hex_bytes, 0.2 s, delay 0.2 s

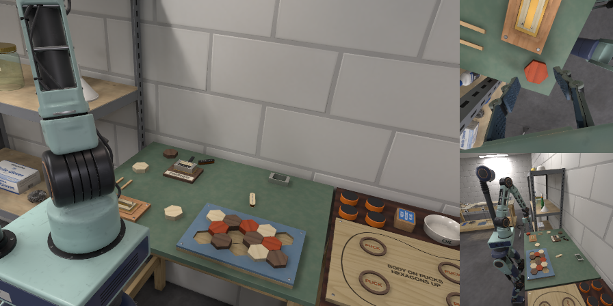R -400 603 833, 1 100 -1, 27 -1 -96, 72. Base. Camera 657, 4 47 88, 100 -8 0

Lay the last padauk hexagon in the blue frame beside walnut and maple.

8048028028177FA8157A4800800800
